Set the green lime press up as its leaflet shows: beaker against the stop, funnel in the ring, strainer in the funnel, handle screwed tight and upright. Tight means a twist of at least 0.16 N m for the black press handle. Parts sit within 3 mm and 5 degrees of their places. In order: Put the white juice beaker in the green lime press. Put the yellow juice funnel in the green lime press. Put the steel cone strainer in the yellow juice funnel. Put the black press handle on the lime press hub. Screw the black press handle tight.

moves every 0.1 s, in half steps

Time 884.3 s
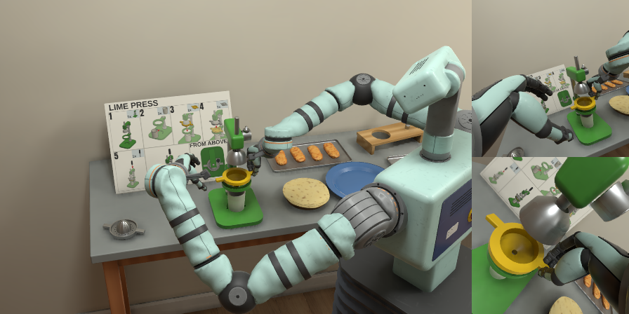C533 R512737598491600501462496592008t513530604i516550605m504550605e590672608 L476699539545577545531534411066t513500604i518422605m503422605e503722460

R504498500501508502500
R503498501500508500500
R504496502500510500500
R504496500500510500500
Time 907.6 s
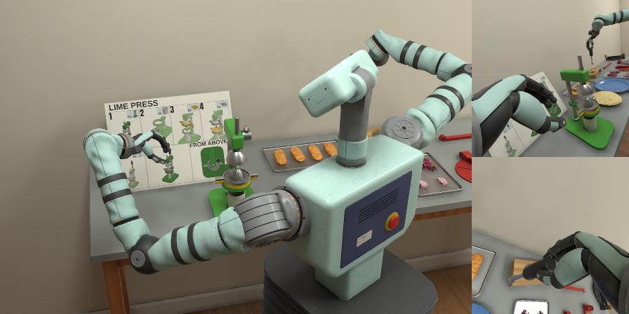C533 R609698674501600501519499598018t513525604i519556605m504555605e660661600 L451700563562577516482534408027t512481604i518441605m504441605e448724491

R413464436498458501500
R414462435498458501500
R415462437498458501500
R414464438498456501500
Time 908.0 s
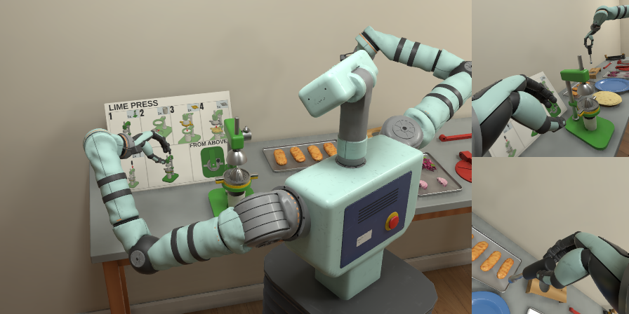C533 R590690661500600501488499599018t513525604i519556605m504555605e658659602 L451700563562577516482534408027t512481604i518441605m504441605e448724491

R414464438498456501500
R414462438498458501500e471474518
R414462438498458501500e464466518
R414462435499458503500
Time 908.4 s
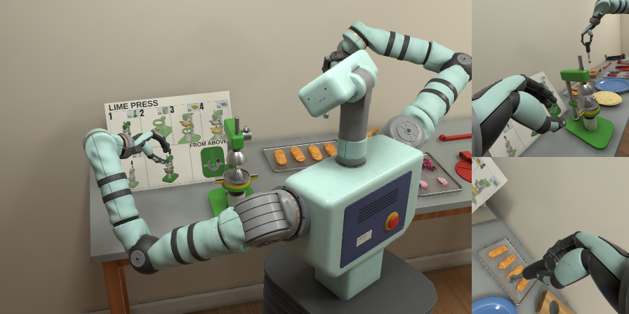C533 R571683648500600501457499590018t513525604i519556605m504555605e652654606 L451700563562577516482534408027t512481604i518441605m504441605e448724491

R414464435499460503500
R414462438498462501500
R414462438498462501500
R414464438498464501500
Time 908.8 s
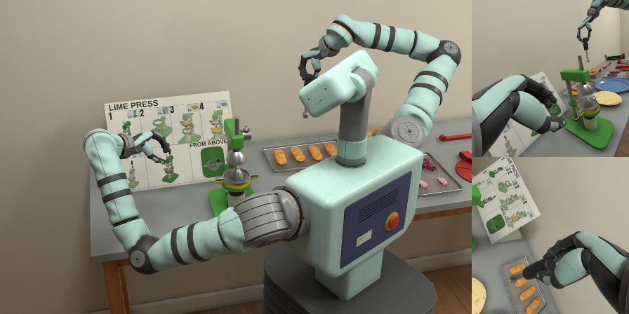C533 R552676634499600501433499575018t513525604i519556605m504555605e641647610 L451700563562577516482534408027t512481604i518441605m504441605e448724491

R414464438499468503500
R414464438499470503500e431462509
R415464437498472501500
R414464435498476501500
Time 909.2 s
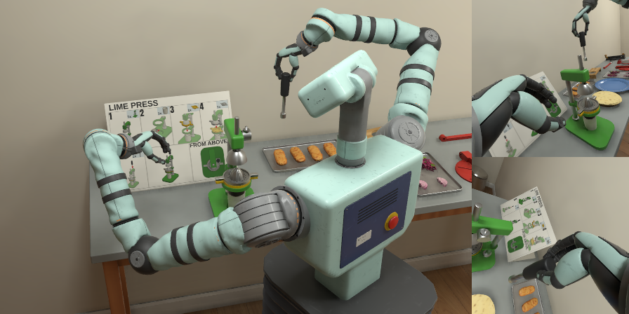C533 R533669621499600500418499558018t513525604i519556605m504555605e626638612 L451700563562577516482534408027t512481604i518441605m504441605e448724491

R413468436499480503500
R413472436499486503500
R419476439499492503500
R428482445
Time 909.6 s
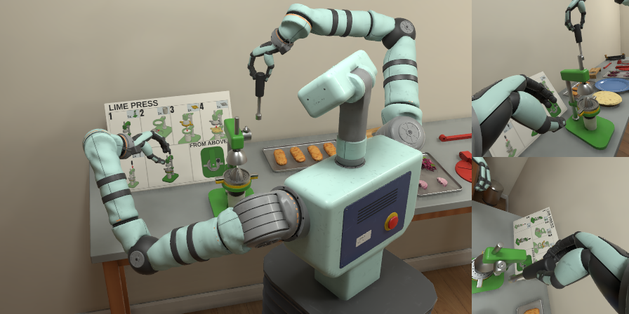C533 R514663608499600500413499549018t513525604i519556605m504555605e608632611 L451700563562577516482534408027t512481604i518441605m504441605e448724491

R447496459
R473514478
R493518493
hold
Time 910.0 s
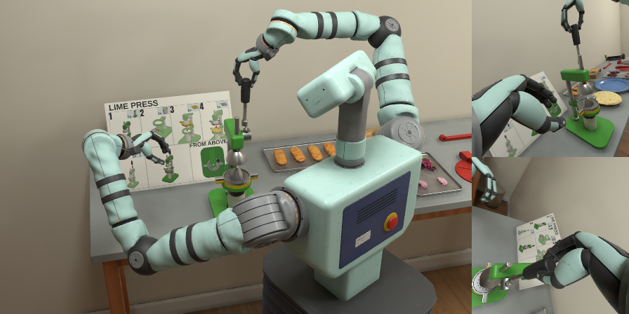C533 R506665602498600500412499548018t513525604i519556605m504555605e600631610 L450700563562577516482534408027t512481604i518441605m504441605e448724491

hold
hold
hold
hold
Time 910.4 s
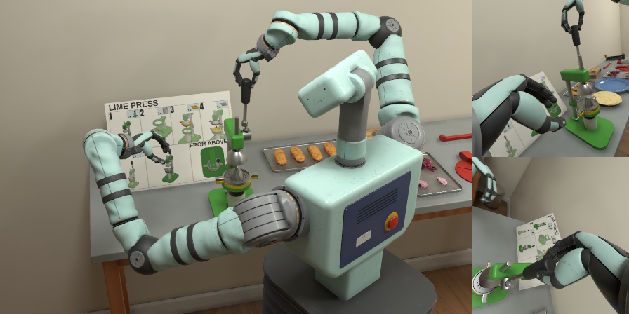C533 R506665603498600500412498548018t513525604i519556605m504555605e600631610 L451700563562577516482534408027t512481604i518441605m504441605e448724491

hold
R507498500
hold
hold
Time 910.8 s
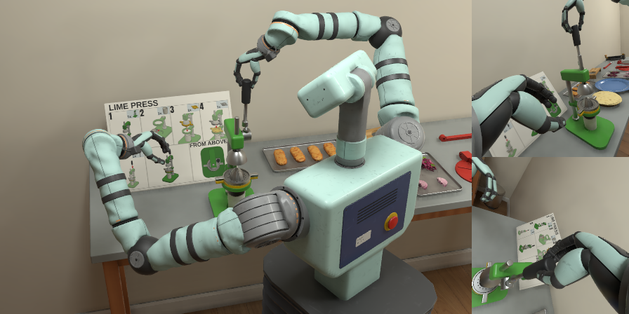C533 R507666603498600500412498548018t513525604i519556605m504555605e600631610 L451700563562577516482534408027t512481604i518441605m504441605e448724491

hold
hold
R502494499502498496500
R504492499504498495500
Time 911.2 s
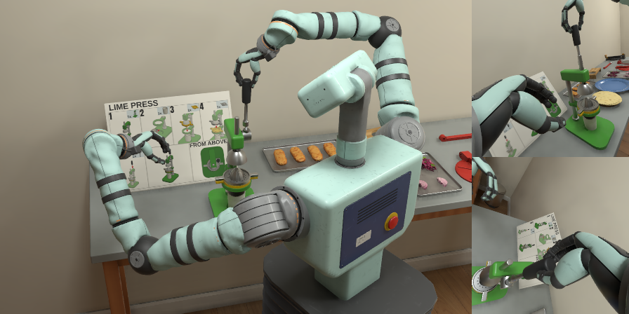C533 R507665603500600501412500548018t513525604i519556605m504555605e600631610 L451700563562577516482534408027t512481604i518441605m504441605e448724491

R504494499502500496500
hold
R503496498
hold
hold
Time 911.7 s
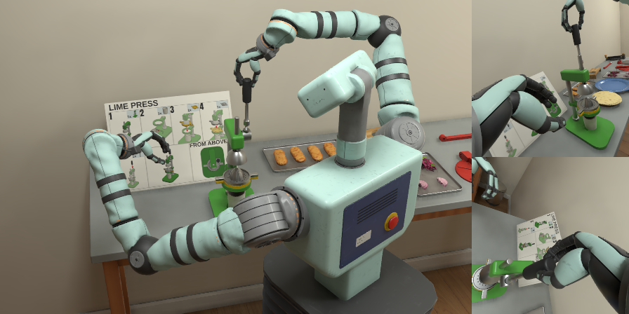C533 R507665603501600501412500548018t513525604i519556605m504555605e599630610 L451700563562577516482534408027t512481604i518441605m504441605e448724491

R504502499
R504508499498500501500
R504508499
R502506499
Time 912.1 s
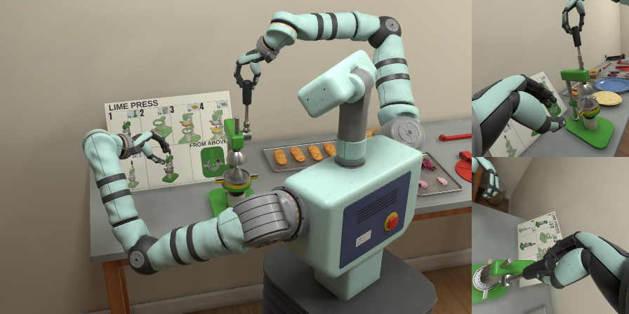C533 R507667603501600501412500548018t513525604i519556605m504555605e599631610 L451700563562577516482534408027t512481604i518441605m504441605e448724491

R502504499
hold
R503504501
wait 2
R504498502
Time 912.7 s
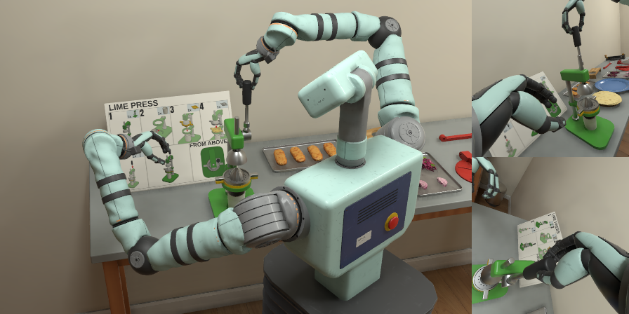C533 R507667602501600501412500548018t513525604i519556605m504555605e599631610 L451700563562577516482534408027t512481604i518441605m504441605e448724491

R502492503
R501492502
hold
R503498498
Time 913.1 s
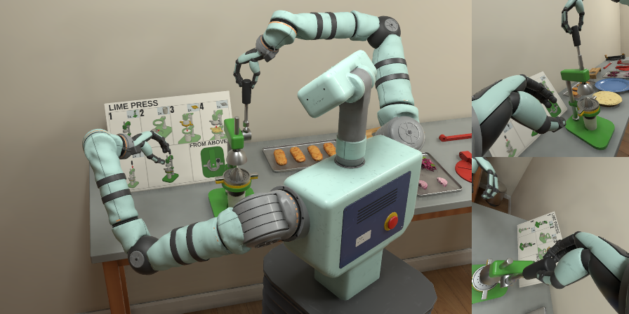C533 R507666603501600500412501548018t513525604i519556605m504555605e599631610 L451700563562577516482534408027t512481604i518441605m504441605e448724491

R503502498
R504504499
R504504499
hold
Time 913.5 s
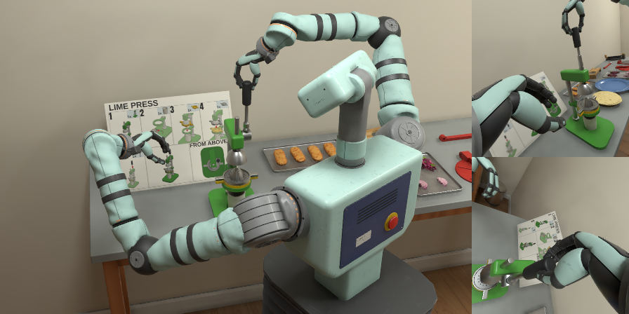C533 R507667603501600501412500548018t513525604i519556605m504555605e599631611 L451700563562577516482534408027t512481604i518441605m504441605e448724491

hold
hold
R502498499500538500500t503519493i498487496
R502498499500574500500t502517494i498489496m500494497e466458458
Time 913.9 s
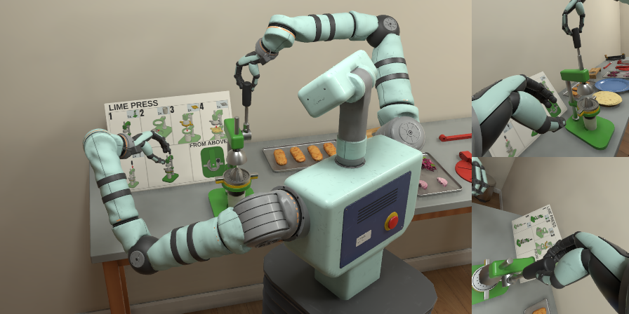C533 R507668603501600500423501564018t515524604i518556605m504554605e598630609 L451700563562577516482534408027t512481604i518441605m504441605e448724491

R501496497503586501500t501516495i499489497m500496498
R502494499503588501500t500516495i499490497
R503494501500588500500t500515496
R502496503500586500500i499491498
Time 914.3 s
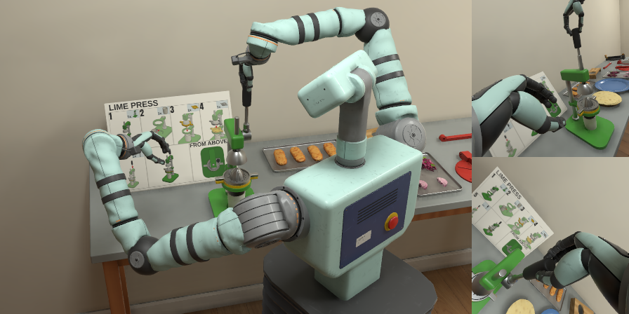C533 R506668603501600499478501598019t513523604i517556605m504554605e587621597 L450700563562577516482534408027t512481604i518441605m504441605e448724491

R503496501503586501500m500497499
R504496499503588501500t502515495i500493498
R504496502502588499500t502516495
R504496502502586499500
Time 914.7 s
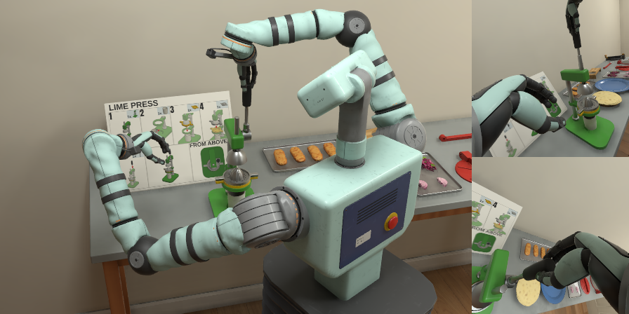C533 R506668603501600499543500590019t512523604i518555605m503555605e573619586 L450700563562577516482534408027t512481604i518441605m504441605e448724491

R504496502502586499500t502515496
R506496501500580500500t502511497i499494498m500498499
R504496499501548502500t501504499i500498499m500499499
R504496499500516500500t500499500i500501500m500500499
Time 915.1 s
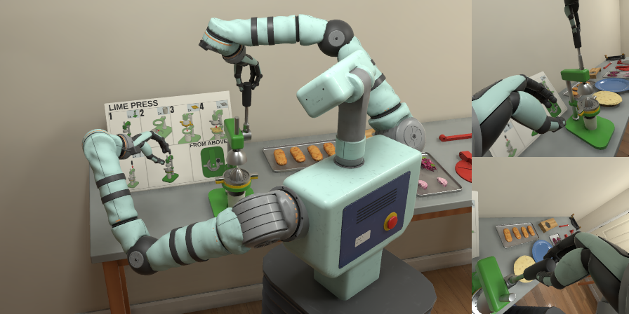C533 R506668603500600499579500561021t512523604i518556605m503556605e562622578 L450700563562577516482534408027t512481604i518441605m504441605e448724491

Rt500498500i500501500m500501500
Rt501498500i500502500
R504498499t501498500i500502500m500502500
Rt500494500i500505500m500506500
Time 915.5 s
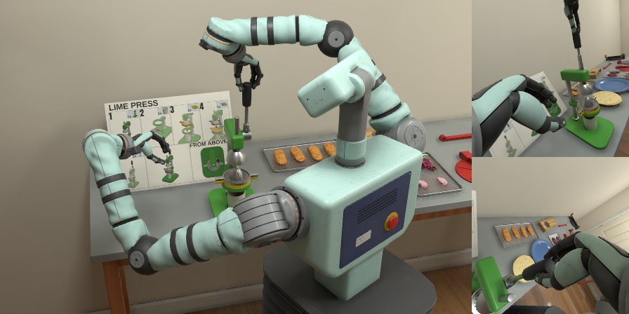C533 R506667603501600499579500561026t512520604i518558605m503557605e561623577 L451700563562577516482534408027t512481604i518441605m504441605e449724491

Rt500493500i500506500m500507500
Rt500495500m500506500
Ri500503500
hold
hold
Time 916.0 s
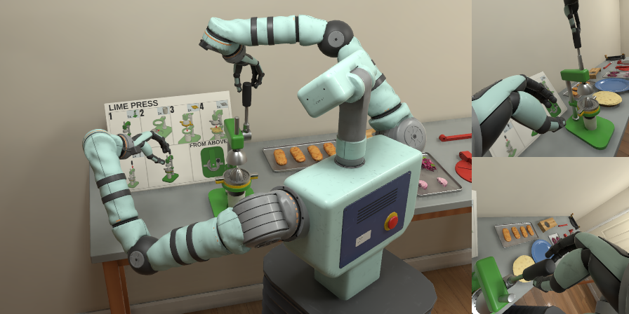C533 R506668603501600499579500561038t512514604i518564605m503564605e561623577 L451700563562577516482534408027t512481604i518441605m504441605e449724491

R504498499499498503500
R504500502492480510500
R506500505484460519500
R509500506476452521500
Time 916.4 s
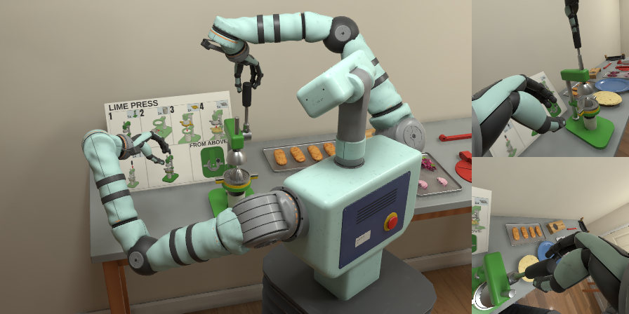C533 R506668603494600492569509572038t512514605i518564605m503564605e567622584 L450700563562577516482534408027t512481604i518441605m504441605e448724491

R508498504473450521500
R505500504474450518500
R502500503471452515500
R501500502469452512500
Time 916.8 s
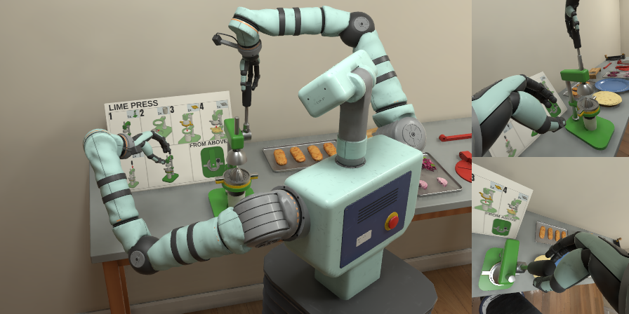C533 R506668603489594469535533588038t512514605i518564605m503564605e578624596 L451700563562577516482534408027t512481604i518441605m504441605e449724491

R501500502472452509500t500504500i500498500m500498500
R501500502482452505500t500506500i500492500m500492500
R503500501492454503500i500496500m500496500
R503500501498472501500t500505500i500496500m500496500
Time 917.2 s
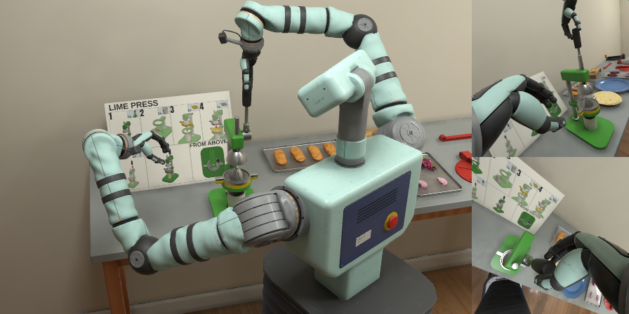C533 R506669603500588453501547588028t512518605i518559605m503559605e582627602 L451700563562577516482534408027t512481604i518441605m504441605e448724491

Rt500501500i500501500m500501500
Rt501505499i500497500m500499500
R504498499t501510498i500494499m500498500
Rt501513497i499491498m500496499
hold
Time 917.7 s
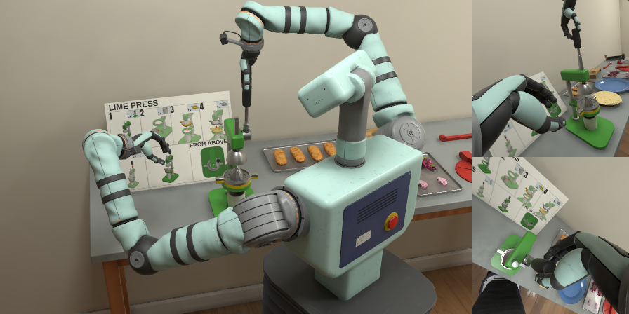C533 R506669603502589453497547588026t513521604i518558605m503559605e582628602 L451700563562577516482534408027t512481604i518441605m504441605e448724491

R504498499500508500500t501513497i499491498m500494499
R507496500500550500500t501514496i500491498
R512498499500594500500
R512498497500612500500m501494498
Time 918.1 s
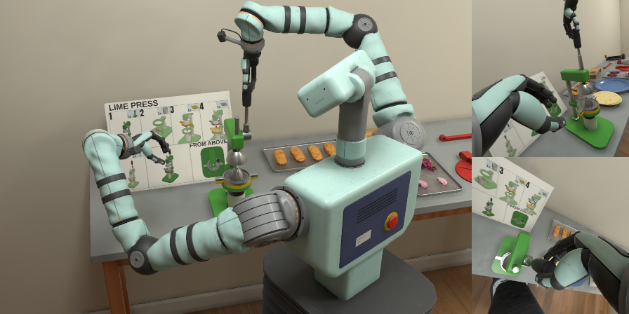C533 R506669603485589457530546584025t513521604i518557605m503559605e581627601 L451700563562577516482534408027t512481604i518441605m504441605e448724491

R509498496498616501500
R508498494498618501500
R507498493500618500500
R505498494500618500500
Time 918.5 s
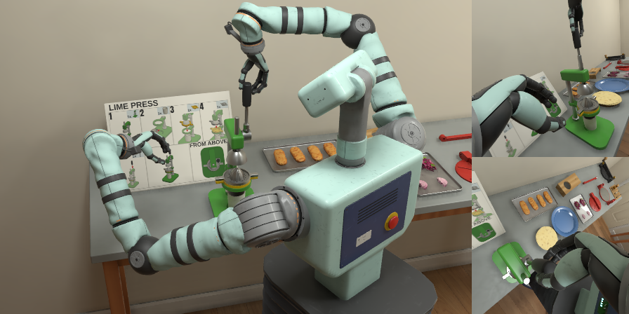C533 R507669603456589485584546529025t512521604i518557605m503559605e579626600 L451700563562577516482534408027t512481604i518441605m504441605e448724491

R503498493498616501500t502512497i499493498
R503498493499616503500t502514497i499492498
R501498494501618502500
R498498494499618503500
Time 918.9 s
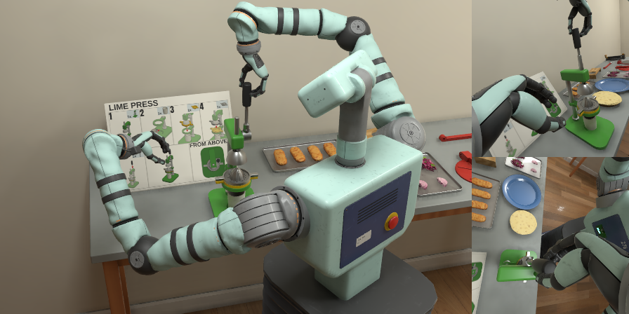C533 R507669603461589525575546453025t512521604i518558605m503559605e576628601 L451700563562577516482534408027t512481604i518441605m504441605e448724491

R498498497499618503500i499491498
R496498498501618502500
R494498499501618502500
R496498501499616503500
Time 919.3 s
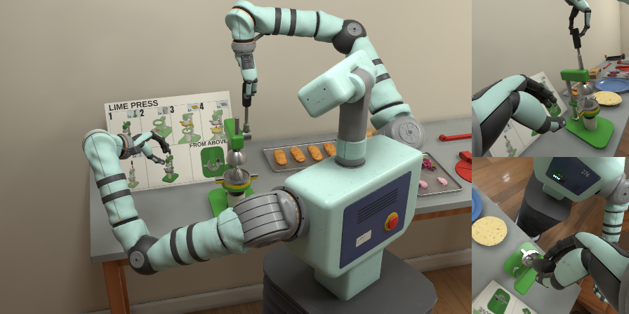C533 R507669602496589546510546412025t512521604i518558605m503560605e575631602 L451700563562577516482534408027t512481604i518441605m504441605e448724491

R497498502501616502500
R496498505501618502500
R497498507501618502500
R498498508503618501500
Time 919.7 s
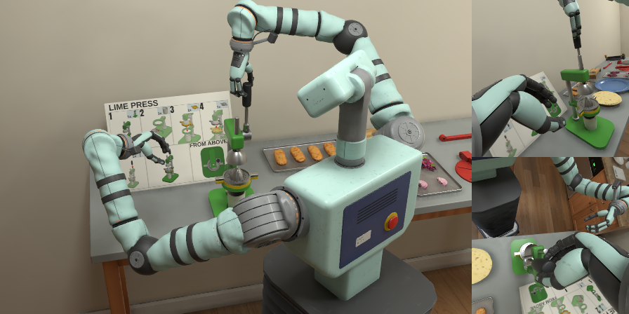C533 R506669602533589532438546437025t513521604i518558605m503560605e576632604 L451700563562577516482534408027t512481604i518441605m504441605e448724491

R500498507503610501500t501510497i499493498m500494498
R502498506501568502500t500503499i500498499m500498499
Rt500499500i500501500m500501500
Rt500499500i500501500m500502500
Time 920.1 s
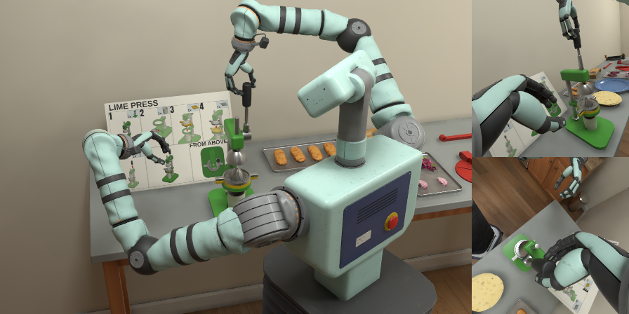C533 R506669602545589511414546477027t513520604i518559605m503560605e578631604 L451700563562577516482534408027t512481604i518441605m504441605e448724491

Rt500498500i500502500m500503500
Rt500498500i500502500m500503500
Rt500496500i500504500m500503500
Rt500497500
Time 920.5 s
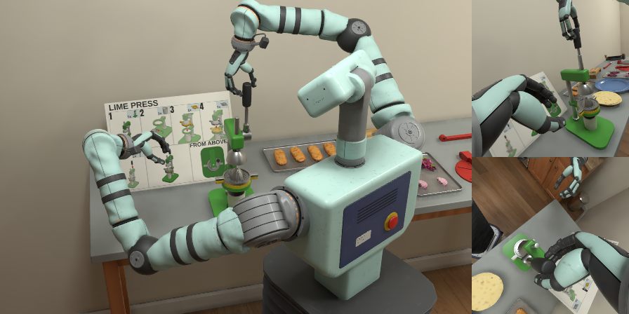C533 R506669603545589511415546477032t513518604i518562605m503563605e578631604 L451700563562577516482534408027t512481604i518441605m504441605e448724491

Rt500497500i500502500
hold
R506498498500492500500i499500500
R507498495500452500500
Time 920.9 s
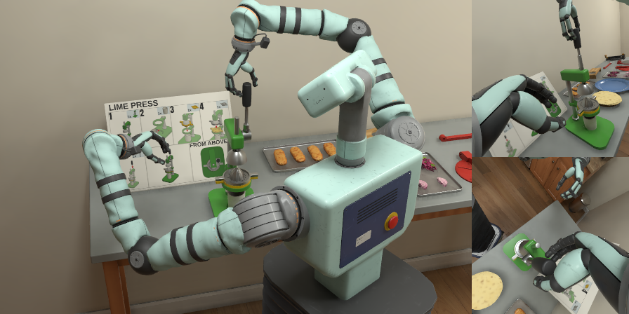C533 R507669603544589515417547470037t513515604i518564605m503564605e578631604 L451700563562577516482534408027t512481604i518441605m504441605e448724491

R507498495500406500500
R508498494500386500500
R509498496500384500500
R511498498500384500500
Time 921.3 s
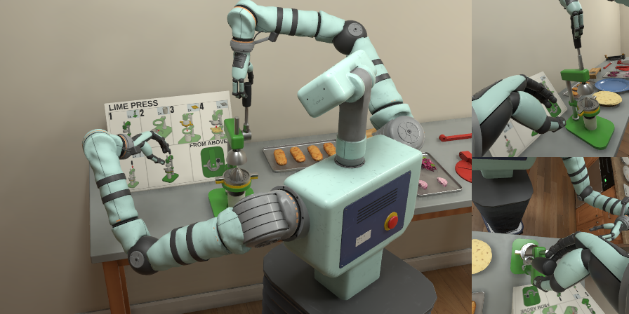C533 R507669603518589543467546418037t513515604i517564605m503564605e576632604 L451700563562577516482534408027t512481604i518441605m504441605e448724491

R512498499500382500500
R512496499500382500500
R511496502500382500500
R509498503500382500500
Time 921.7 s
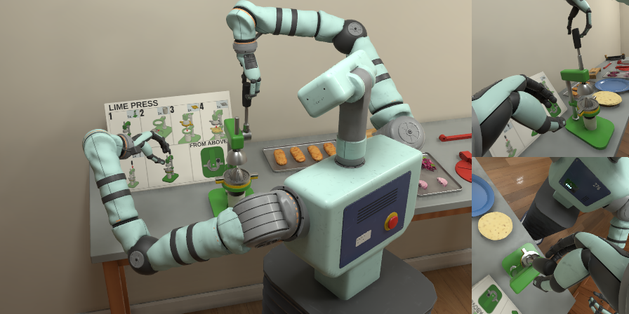C533 R507669603477589540544546423037t513515604i517564605m503564605e575631603 L451700563562577516482534408027t512481604i518441605m504441605e448724491

R508498504500382500500
R506498505500382500500
R506498505501384502500
R505498507501384502500
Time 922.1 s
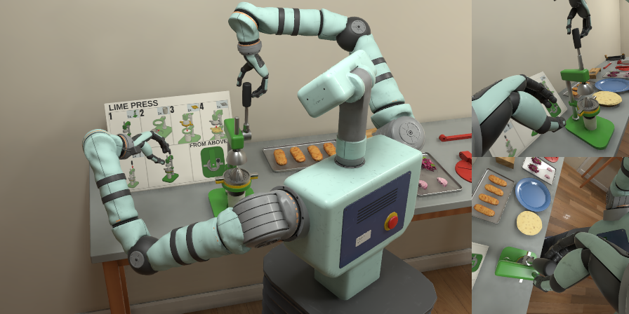C533 R507669603454588507587547486037t513515604i517564605m503564605e577629601 L451700563562577516482534408027t512481604i518441605m504441605e448724491

R502496506500382500500
R502496506500382500500
R499498506501382502500
R498498504501382502500
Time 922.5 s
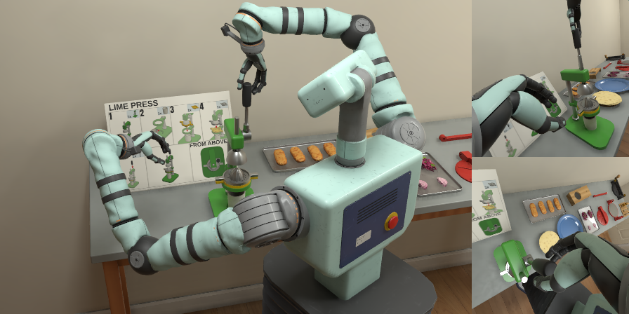C533 R506669603466588468565547560037t513515604i517564605m503564605e580627601 L451700563562577516482534408027t512481604i518441605m504441605e448724491

R499496503500382500500t500503500i500497500m500498500
R498496501500384500500t500505500i500495500m500495500
R497498499501392502500
R500498500501432502500t500504500i500495500m500495500
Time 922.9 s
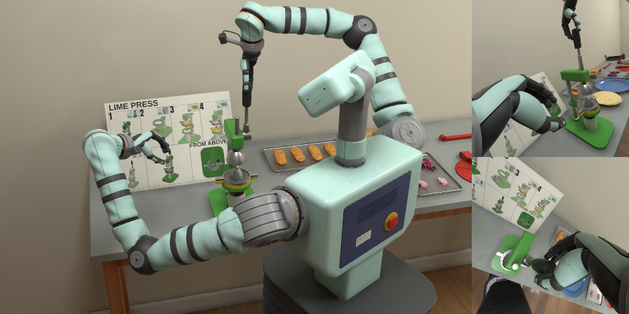C533 R506669603500589454501546589029t513519604i517560605m503560605e581628603 L451700563562577516482534408027t512481604i518441605m504441605e448724491

Rt500499500i500495500m500495500
Rt500503500i500498500m501500500
R504498499500500500500t500509498i500496499m500499499
Rt500512497i500496498
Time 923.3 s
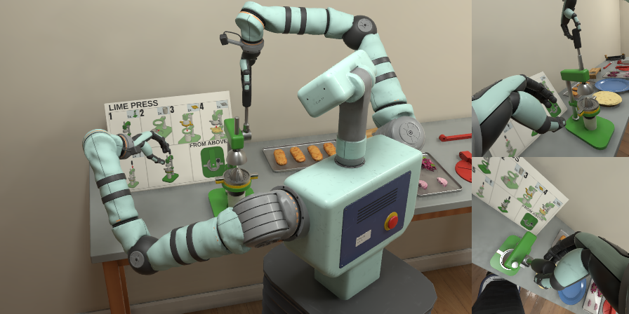C533 R506669603502589454497546589026t513520604i518558605m503558605e582628603 L451700563562577516482534408027t512481604i518441605m504441605e448724491

Ri500495498m500498499
Rt500511497i500493498m500496499
Rt500510498m500495499
R504498499498508501500
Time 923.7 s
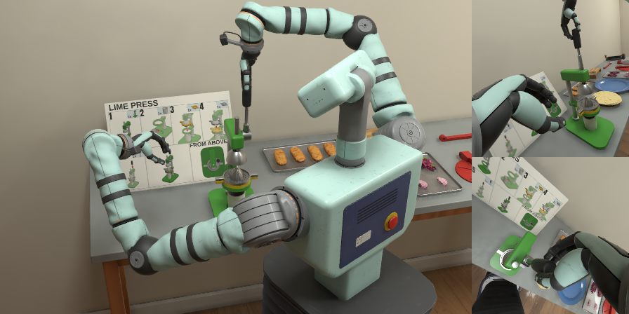C533 R506669603501589454498546589025t513520604i518557605m503559605e582628603 L451700563562577516482534408027t512481604i518441605m504441605e448724491

R507496500498550501500
R512496499498594501500t500512498
R512498497500614500500t501510498i499495499
R509498496500616500500
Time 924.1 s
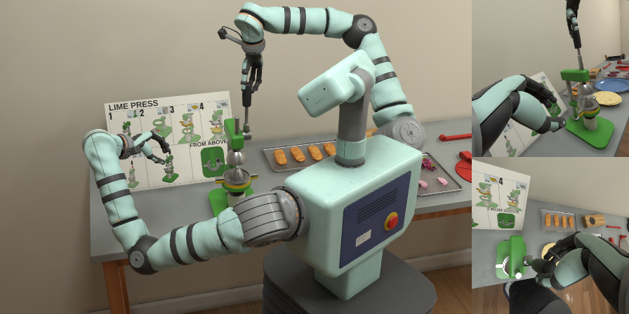C533 R507669603471589464555546569025t512520604i518557605m503559605e581627602 L451700563562577516482534408027t512481604i518441605m504441605e448724491

R508498494498616501500t501511497i499494499
R507498493498618501500t501512497i500493499m501494499
R505498494498618501500t501514496i500492498m501494498
R504498492500616500500t502514496i499491498m501493498
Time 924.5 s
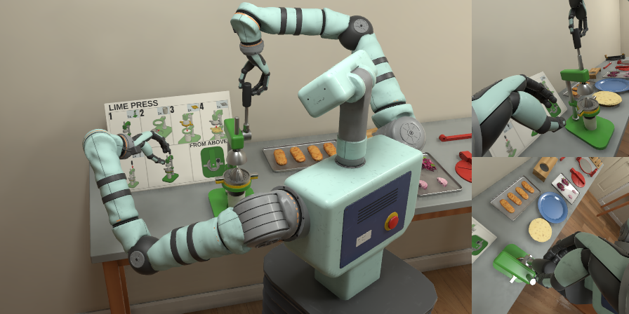C533 R507669603454589501589546500025t512521604i518557605m503559605e578628601 L451700563562577516482534408027t512481604i518441605m504441605e448724491

R502498492500618500500
R500498493498618501500i499492498
R499498496499616503500
R498498497499616503500
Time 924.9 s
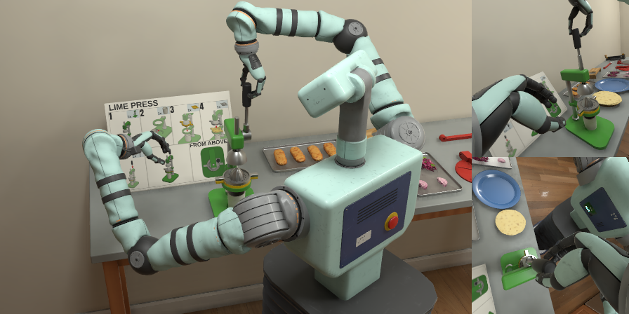C533 R507669603472589536556546431025t512521604i518557605m503559605e575631602 L451700563562577516482534408027t512481604i518441605m504441605e448724491

R496498498501618502500e495510506
R494498499501618502500
R496498501502618503500
R495498503502618503500
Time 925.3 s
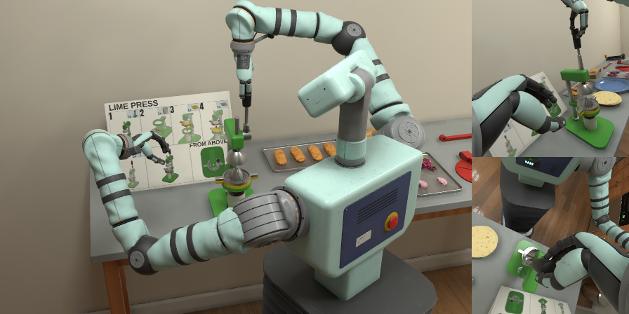C533 R507669602511589545481546414025t513521604i518558605m503559605e575632604 L451700563562577516482534408027t512481604i518441605m504441605e449724491

R496498505501618502500
R497498507501618502500
R498498508503618501500
R501498509503608501500t501510498i499493499m500495499
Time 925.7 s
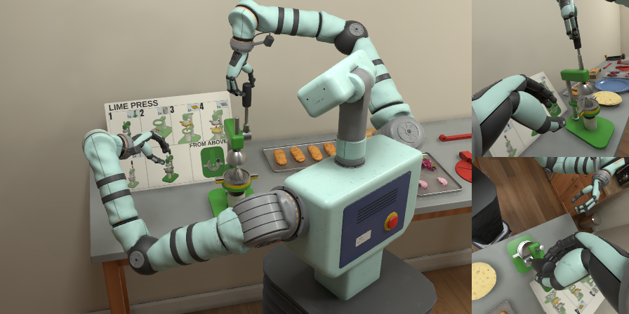C533 R506669602542588520421547461025t513521604i518558605m503559605e577632605 L451700563562577516482534408027t512481604i518441605m504441605e449724491

R502498506501566502500t500503500i500498500m500498500
R505498504501524502500t500499500i500501500m500501500
Rt500499500m500502500
Rt500498500i500502500m500503500
Rt500498500i500502500m500503500
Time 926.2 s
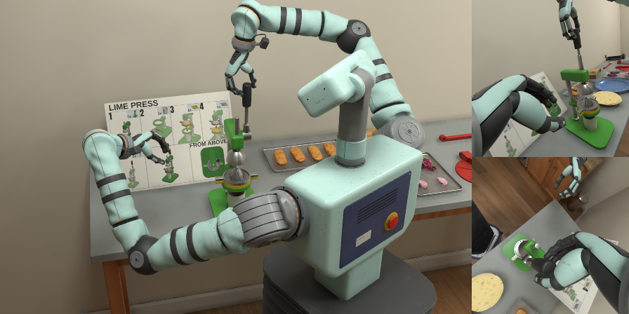C533 R506669602545589511414546477029t513519604i518560605m503561605e578632605 L451700563562577516482534408027t512481604i518441605m504441605e449724491

Rt500497500i500503500m500503500
hold
Ri499502500
Ri499500500
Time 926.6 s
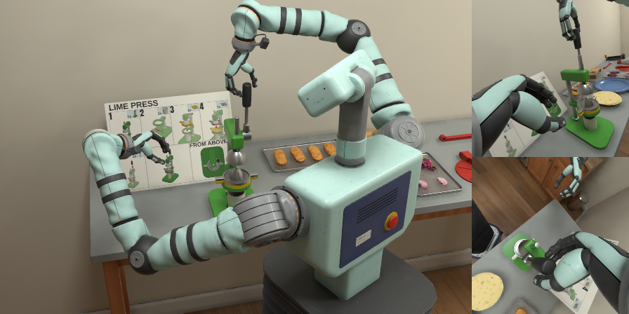C533 R506669603545589511414546477034t513517604i518563605m503564605e578632605 L451700563562577516482534408027t512481604i518441605m504441605e449724491

R503498498500492500500
R505498497500450500500t500499500
R508498494500406500500
R508498494500386500500
